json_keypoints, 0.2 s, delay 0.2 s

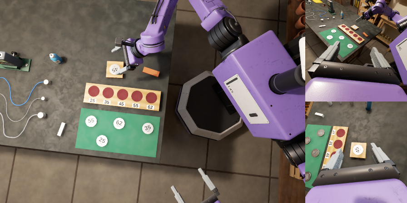R 456 -393 115, 66 -24 -71, -34 -94 0, 84. L 462 117 250, 2 -93 -37, -100 -3 1, 94. Camera 470 -93 991, -6 -10 -99, -86 52 0
{"right": {"points": [376.7, -364.3, 201.2, 473.5, -343.6, 115.7, 438.1, -441.5, 115.3]}, "left": {"points": [459.9, 228.5, 294.3, 405.3, 115.7, 250.3, 519.3, 118.7, 248.8]}}

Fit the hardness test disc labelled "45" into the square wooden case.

{"done": true}
